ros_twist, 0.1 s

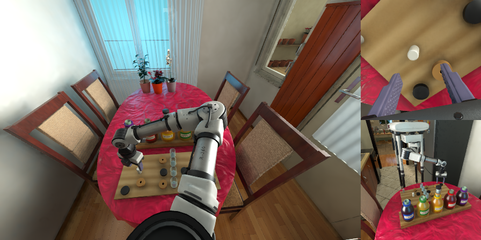R 622 149 875, 2 0 -100, -53 -85 -1, 59. Base. Head -11 40. Camera 253 -17 1468, 75 -15 -64, -20 -98 0

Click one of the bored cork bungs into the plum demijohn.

twist: {linear: {x: -0.145, y: -0.029, z: -0.128}, angular: {x: 0.00, y: 0.00, z: 0.00}}
gripper: {position: 0.059}
cmd_vel: {linear: {x: 0.000, y: 0.000}, angular: {z: 0.00}}
head: {pan: 0.00, tilt: 0.00}
